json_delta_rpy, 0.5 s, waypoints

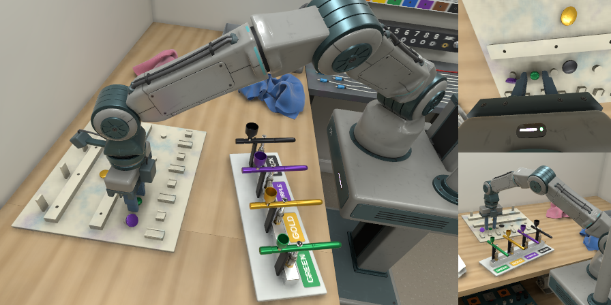R 636 304 825, 0 0 -100, 1 -100 0, 32. Base. Camera 441 654 1341, 3 -72 -70, -99 -13 9

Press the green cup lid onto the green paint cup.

{"arm": {"position": {"x": 0.1, "y": -0.4, "z": -2.0}, "grip": 0.00}}
